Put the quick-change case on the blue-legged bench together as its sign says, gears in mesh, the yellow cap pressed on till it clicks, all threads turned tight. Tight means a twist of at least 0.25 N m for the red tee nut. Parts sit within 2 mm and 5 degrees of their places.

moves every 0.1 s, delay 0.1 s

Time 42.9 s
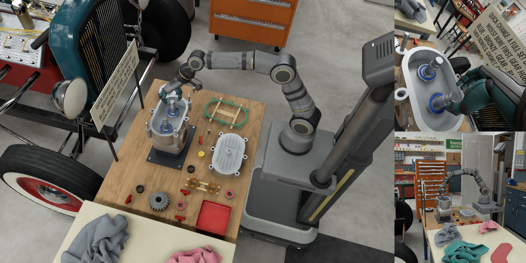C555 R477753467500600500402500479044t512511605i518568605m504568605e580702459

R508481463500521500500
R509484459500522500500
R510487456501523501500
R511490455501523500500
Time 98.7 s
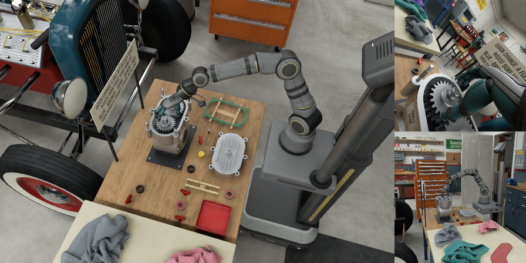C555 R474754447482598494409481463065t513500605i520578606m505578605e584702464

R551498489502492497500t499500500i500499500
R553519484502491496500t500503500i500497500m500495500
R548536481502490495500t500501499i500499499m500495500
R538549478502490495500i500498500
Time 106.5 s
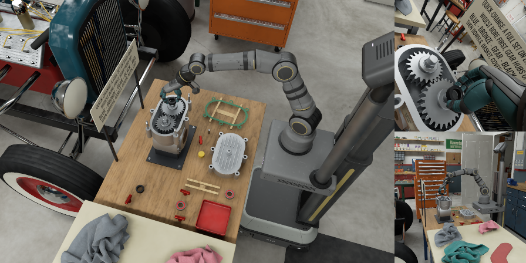C555 R476757468500600501400500493029t514517604i520559606m505559605e581703463

R501512498
R501508499t500513497
R501503499
hold
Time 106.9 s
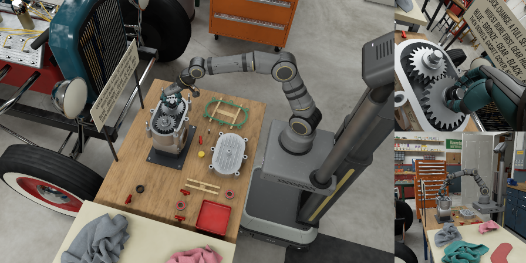C555 R476760468500600501400500493029t514517604i520559606m505559605e581703463

hold
Rt500510498i499495499m500496499
Rt500503500i500498500m500498500
Rt500499500i500501500m500501500
Rt500499500i500501500m500501500
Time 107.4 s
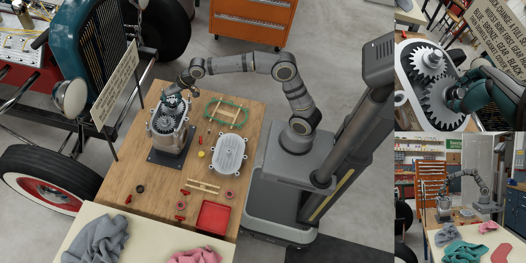C555 R476761468500600501400500493030t514517604i520559606m505560605e581703463

Rt500499500i500502500m500502500
Rt500498500i500503500m500503500
Rt500495500i500507500m500506500
hold
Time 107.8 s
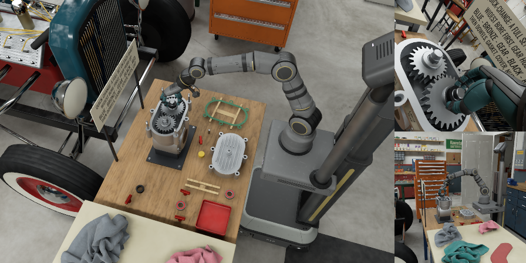C555 R476761468500600501400500493034t513515605i520561606m505562606e581703463

Rt499497500
hold
R501499498t499500500
R501493498
R501484498t500498500i500502500m500503500
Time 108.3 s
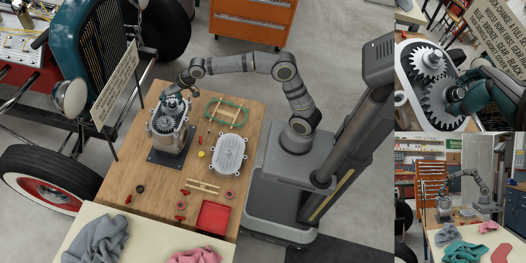C555 R476761468500600501400500493044t513511605i520567606m505567606e581703463

R501472499
R501464499
R501464499
R501470498
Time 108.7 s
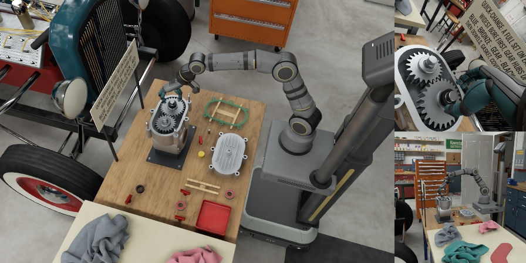C555 R476753468500600501400500493047t513509605i520569606m505569606e581702462

R501482498
hold
hold
hold
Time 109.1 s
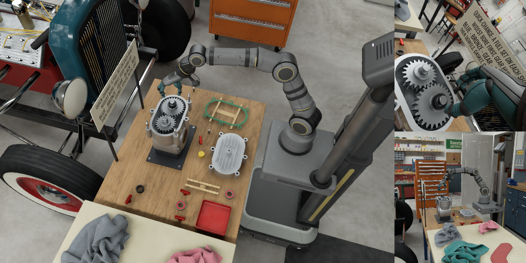C555 R476745468500600501400500493048t513509605i520569606m505570606e581702461

B500501500
B500510500
B500525500
B500541499
B501549499
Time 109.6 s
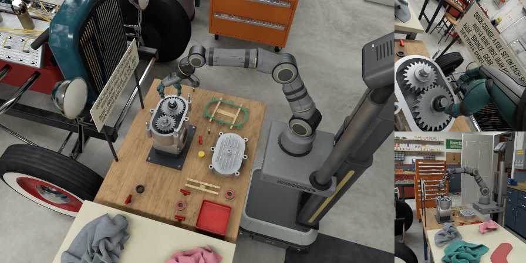C555 R475745465500600500400500493048t513509605i520569606m505570606e580702457

B501549499
B501540499
B500524500
hold
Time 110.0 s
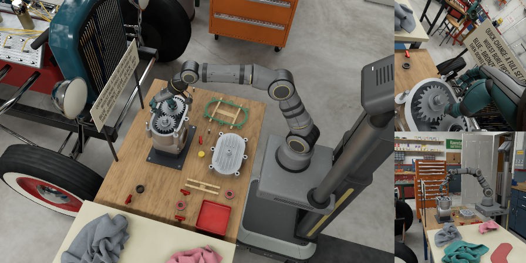C555 R469745444500600501400500493048t513509605i520569606m505570606e574702437

hold
hold
hold
hold
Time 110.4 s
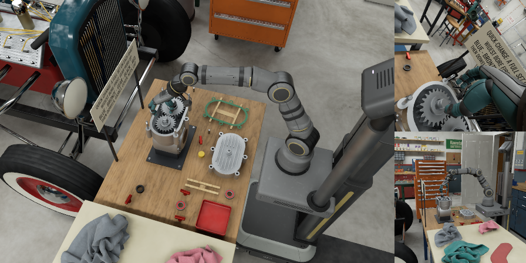C555 R469745445500600501400500493048t513509605i520569606m505570606e574702438

hold
hold
R500502493
R498505485
R495510474
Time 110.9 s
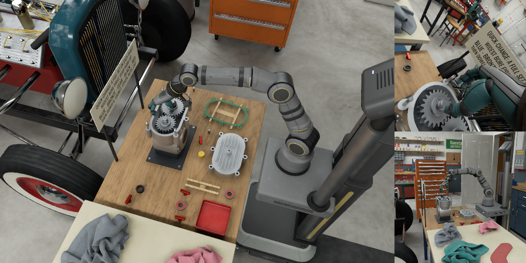C555 R469745444500600501400500493048t513509605i520569606m505570606e574702437

R492516464
R488525457
R486534453
R484542454
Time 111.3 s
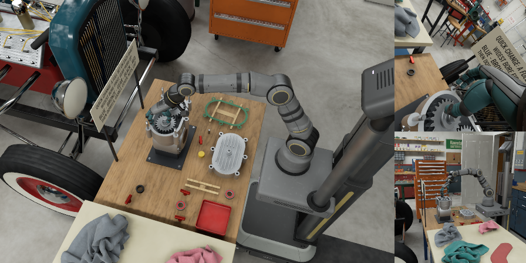C555 R467750434500600501400500493048t513509605i520569606m505570606e572703435

R483548458
R482552463
R481554467
R480555469
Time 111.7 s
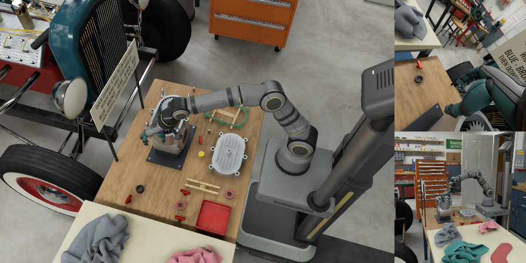C555 R461765420500600501400500493048t513509605i520569606m505570606e565707430

R479556470
R478556471
R477555472
R476555473
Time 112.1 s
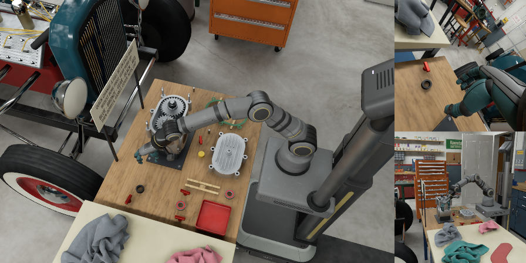C555 R454783410500600501400501493048t513509605i520569606m505570606e555716426

R476554473499500501500
R479551476
R483546481
R489537487
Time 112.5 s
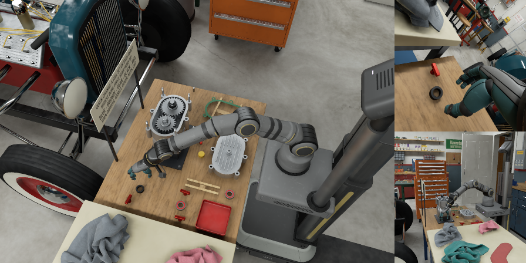C555 R445802401500600500400500493048t513509605i520569606m505570606e546731420

R494527492
R498515496
R500507498500499500500
hold
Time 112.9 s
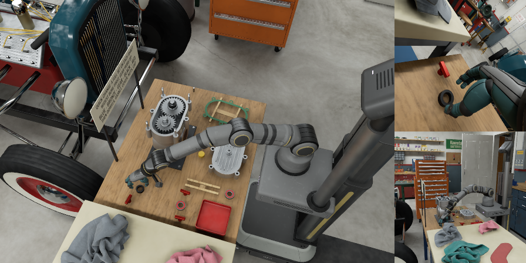C555 R442812398500600500400500493048t513509605i520569606m505570606e542741417

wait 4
R502500499
hold
hold
R502508499
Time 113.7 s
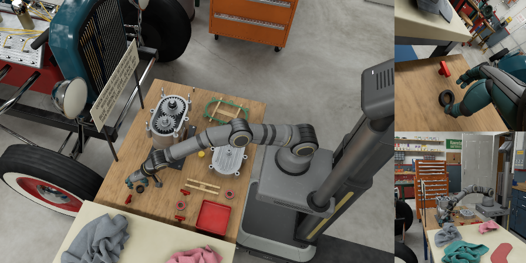C555 R442812398500600500400500492048t513509605i520569606m505570606e542741417

R502515499500501500500
R502522499
R502521499t500503500i500498500m500497500
R502516499t500505500i500496500m500495500
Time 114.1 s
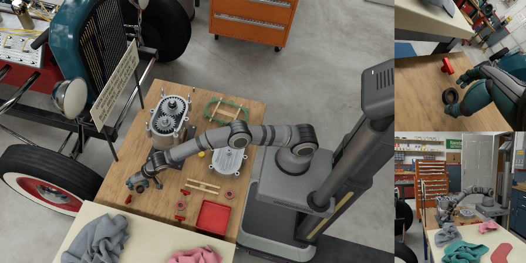C555 R442817398500600500400500493048t513509605i520569606m505570606e541743417

R501509499t500505500i500495500m500495500
Rt500505500i500495500m500494500
Rt500504500i500494500m500494500
Rt500504500i500494500m500494500
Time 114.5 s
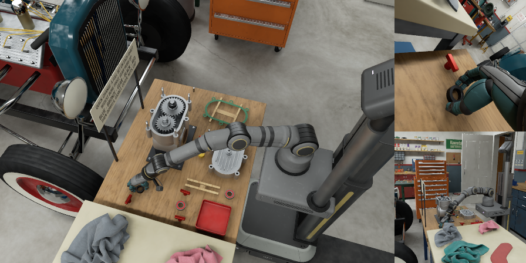C555 R442820398500600500400500493037t513514605i520564606m505564606e541746416

Rt500504500i500493500m500494500
Rt500502500i500493500m500499500
Rt500503499i500497499m500498499
Rt501510498i499496498m500496498
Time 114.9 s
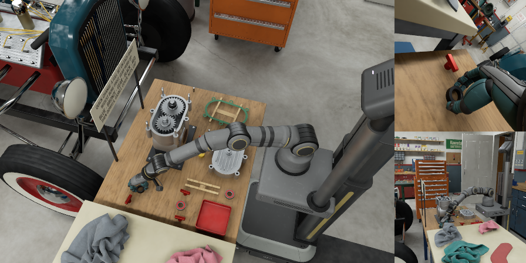C555 R442820398500600500400500493031t513515605i520558606m505560606e541746416

R502500499t501517496i499494497m500493497
R502494499t501518496i499492498m500493498
R502486499m500492498
R503472501501501501500
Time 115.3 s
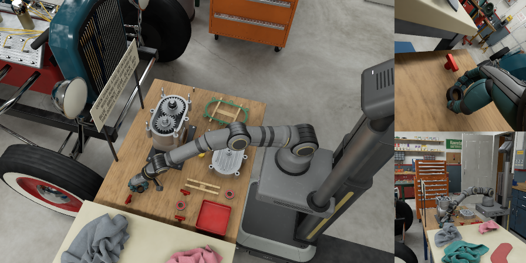C555 R442820398500600500400500493029t513517604i520558605m505559605e541746416

R505461504t502516496
R509451510500503500500
R514445516500504500500
R517442520500505500500
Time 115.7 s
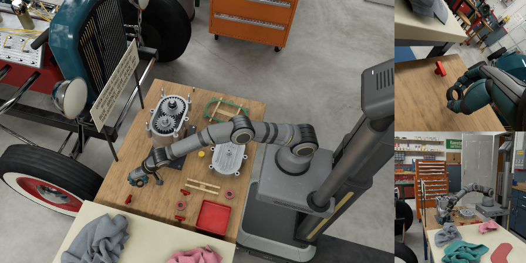C555 R443807400500600500400500495029t513518604i521558605m505559605e543737417

R519440522500506500500
R520441523500506499500
R521441522500506499500
R522442522501506499500
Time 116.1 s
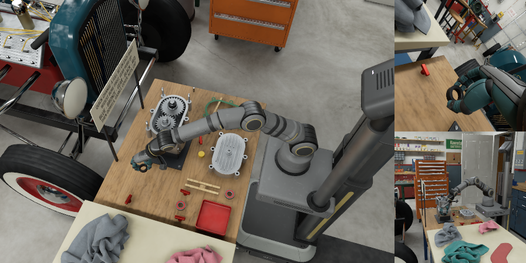C555 R450784409500600500400500502029t513518604i521559605m505559605e553718422

R523442523501507500500
R523443524500507500500
R524445527500507500500
R524448531500507500500
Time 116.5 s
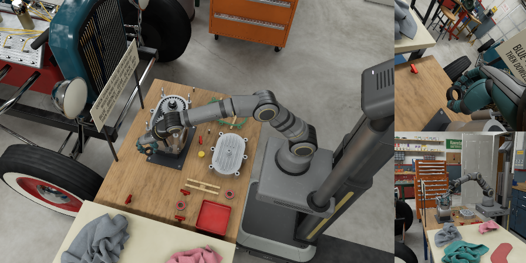C555 R456767417499600500400499509029t513518604i521559605m505559605e560710424

R525453536500508499500
R525461543500508499500
R525471549500508499500
R522484550500507500500
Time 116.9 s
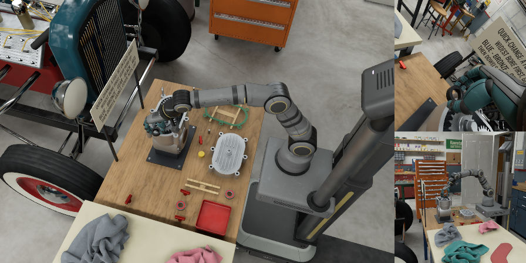C555 R464752430500600500402500518029t513518604i521559605m505559605e569703426

R519496546501507500500
R513506534501506500500
R508510522
R504508511500502500500
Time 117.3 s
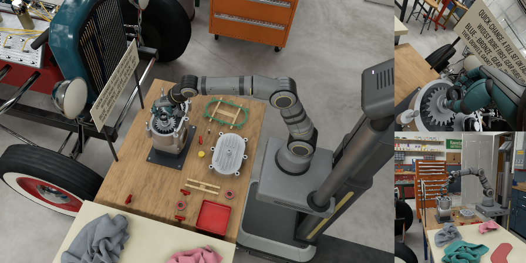C555 R470750445500600500403500525029t513518604i521559605m505559605e575700430

hold
hold
R501501498
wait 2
R501503498501500501500
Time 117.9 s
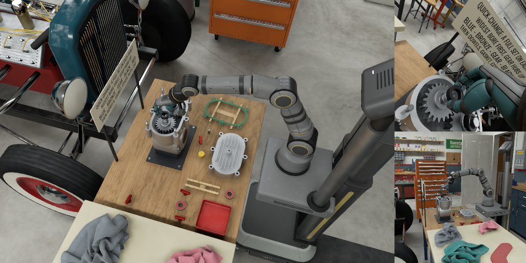C555 R470752447500600500404500527029t513518604i521559605m505559605e575700430

R501507498502500501500
R501511498502500501500e498502505
R501513498
R501515498
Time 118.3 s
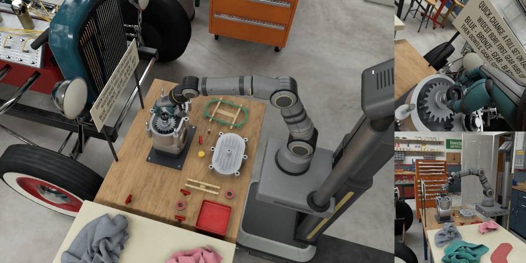C555 R470754447499600501404499526029t513518604i521559605m505559605e575700430

R501516498
R501515498
R501513499
R501508499
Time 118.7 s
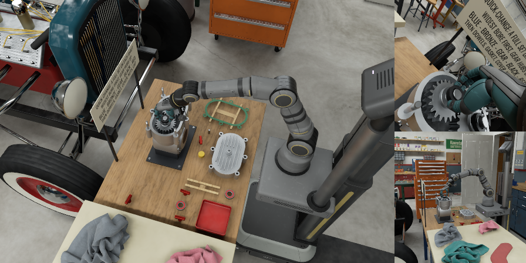C555 R470759447499600502404499527029t513518604i521559605m505559605e575700431

Ri498491498m500492497
hold
hold
hold
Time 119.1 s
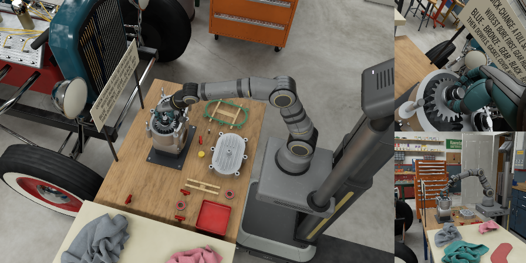C555 R470761447499600502404499527029t513518604i520559605m505559605e575700431

hold
hold
R500501498
hold
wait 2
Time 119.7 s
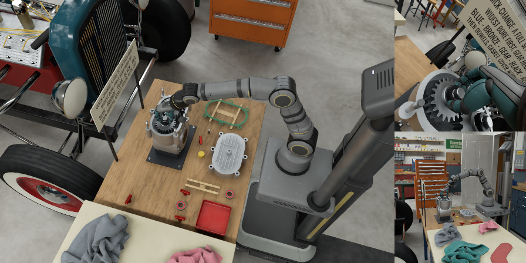C555 R470761447499600502404499527029t513518604i520558605m505559605e575701431

Rt500512497i499493498m500494498
Rt500504500i500498500m500498500
Rt500499500i500501500m500501500
Rt500499500i500502500
Rt500499500i500502500m500502500
Rt500498500i500503500m500503500
Rt500495500i500507500m500507500
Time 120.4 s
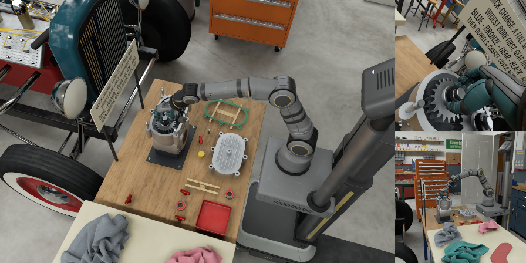C555 R470761447499600502404499527033t513515604i520560605m505561605e575701431

Rt500495500
Rt500497500m500504500
hold
R501499498t500501500
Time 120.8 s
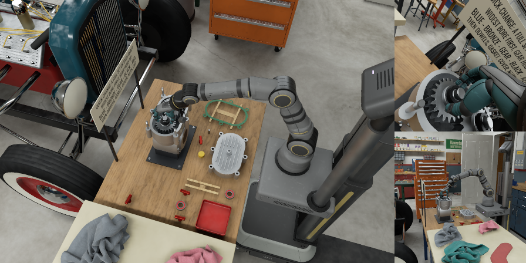C555 R470761447499600502404499527044t513511604i520567605m505567605e575701431

R501493498
R501485498t500498500i500502500m500502500
R501475496t500495500i500505500m500505500
R502467492500501500500
R502467478500502500500
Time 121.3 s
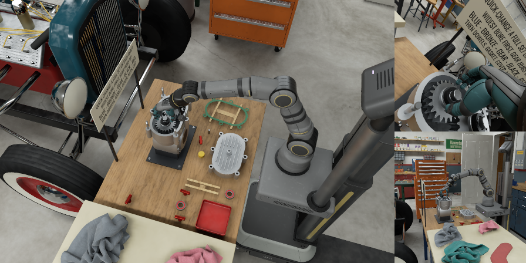C555 R470757446499600501404499527047t513510604i520569605m505569605e575700431

R503473463
R504488448500503500500
R506502440500503500500
R508519438500504500500
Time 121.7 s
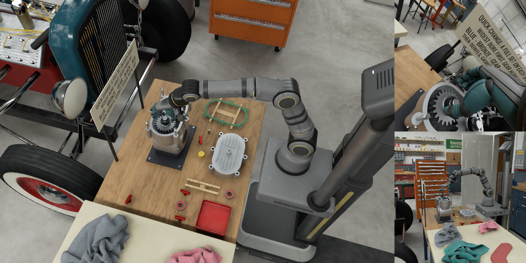C555 R471747437499600501404498529053t512507604i520572605m505572605e577699427

R509530441500504500500
R510541446
R511548452499503500500
R512553457499503500500
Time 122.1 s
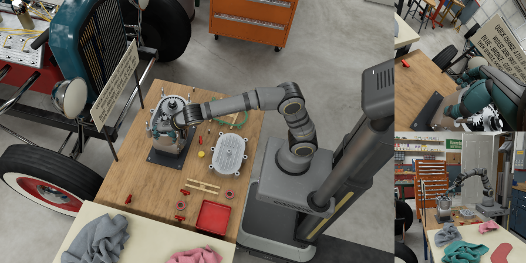C555 R473756417499600501406498533053t512507604i520572605m505572605e578698421

R513555460499504500500
R513556462
R514558462500503499500
R514557463500503499500
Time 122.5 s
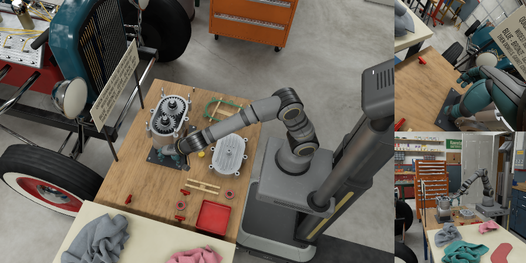C555 R477774404499600501407499536053t512507604i520572605m505572605e575700416

R515557463500503500500
R515556463499503500500
R516555462499503500500
R514551465500503500500e481521478
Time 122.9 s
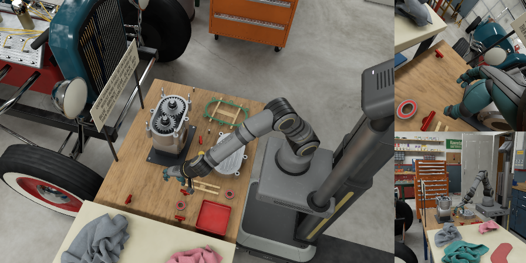C555 R482793392500600501408500540053t512507604i520572605m505572605e570704409

R512546470500503500500
R508537478
R505527486
R503516493
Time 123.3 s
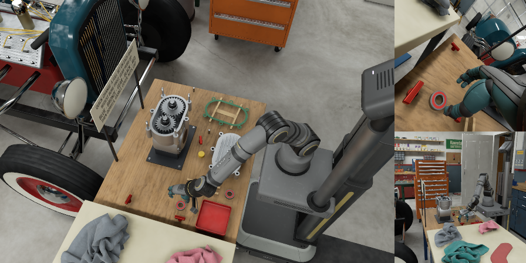C555 R486810381500600500410500543053t512507604i520572605m505572605e564712400

hold
hold
hold
hold
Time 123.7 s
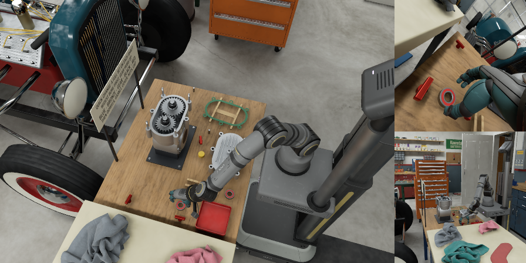C555 R487812380500600500410500543053t512507604i520572605m505572605e563713399

hold
R500508499500501500500
R499515499
R499521499
R500521499t500504500i500498500m500497500
R501516499t500506500i500495500m500495500
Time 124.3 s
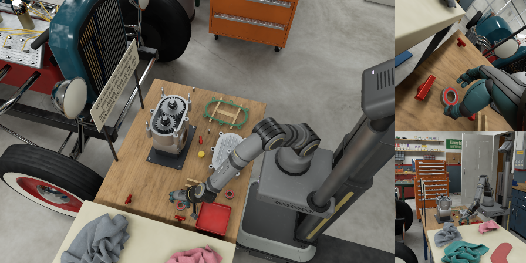C555 R487816380500600500410500544053t512507604i520572605m505572605e562715398

R501510499
Rt500505500i500495500m500495500
Rt500504500i500495500m500495500
Rt500504500i500495500m500495500
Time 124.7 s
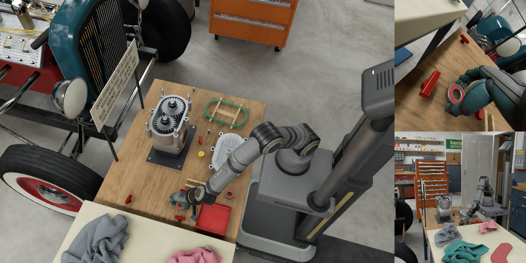C555 R487820380500600500410500544042t513512604i520567605m505567605e560717396

Rt500504500i500495500m500495500
Rt501500500i500499500m500499500
Rt501508499i499496499m500497499
Rt501516497i499493499m500493498
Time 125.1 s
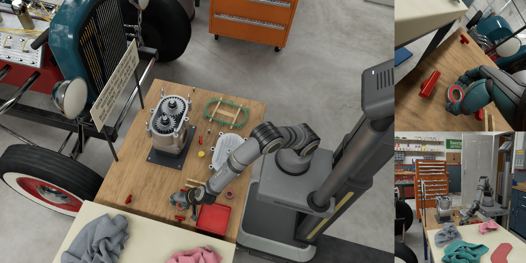C555 R487820380500600500410500544038t513513605i520563606m505564606e560717396

R501499499t501522495i499490498m500491497
R501493499t501520495m500491497
R500485500t501521495i499488498m500489497
R499473504
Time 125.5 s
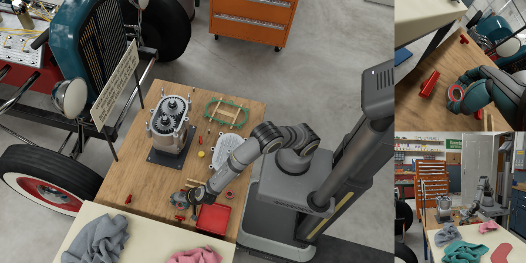C555 R487819380500600500410500544035t513516604i521563605m505563605e561717396

R497461510
R495453522500501500500i498489498
R492449532500502500500
R488448539500503500500
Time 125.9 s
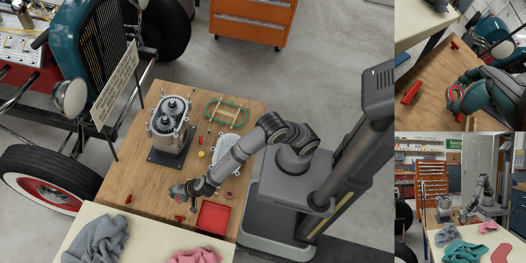C555 R485806385500600500410500544034t513516604i521562606m505563605e564711401

R485447540500503500500
R483446539501504500500
R482445537501504500500
R481445535501505500500
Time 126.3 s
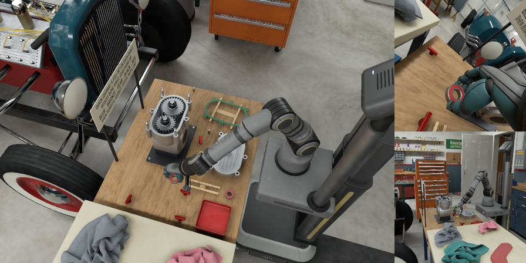C555 R480788398500600500412500547034t513516604i521562606m505563605e569704410

R481444534500506500500
R481445535500507500500
R482446537500508500500
R486449542500508500500
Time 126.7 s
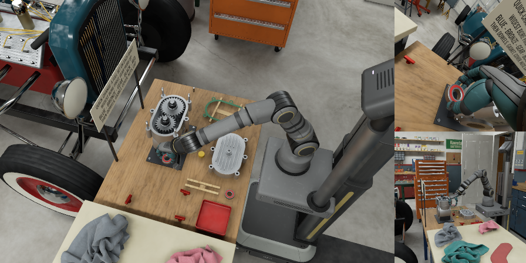C555 R473769410500600500416500553034t513516604i521562606m505563605e571702416

R489454547500509500500
R495462553500510500500
R499470558501510500500
R503481557501510500500
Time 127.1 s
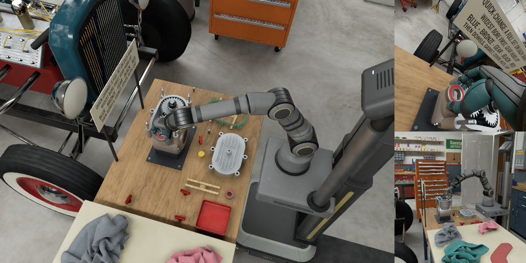C555 R469754427500600499422501562034t513516604i521562606m505563605e570702420

R505489553501509500500
R505499541500508500500
R504504529500506500500
R503505515
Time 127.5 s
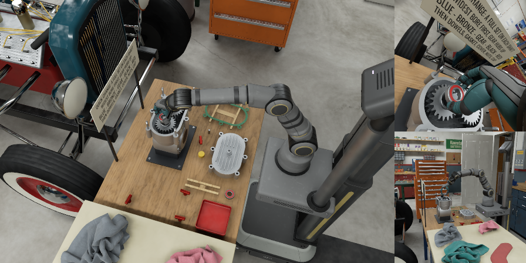C555 R470751444500600500428501570034t513516604i521562606m505563605e570702424

hold
hold
R501500499501500501500
R501500498
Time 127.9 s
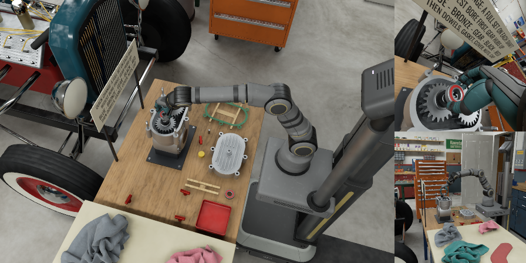C555 R470752447500600500430501571034t513516604i521562606m505563605e570703425

hold
R501500498500500500500
R501502498
R502504498499500501500
R502506497500500502500
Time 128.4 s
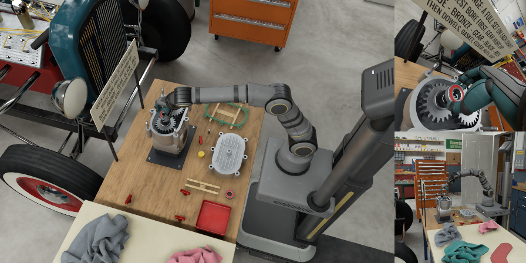C555 R470752447500600500430500571034t513516604i521562606m505563605e570702424

R502508498
R501509498500500501500
R501509498
R501507498
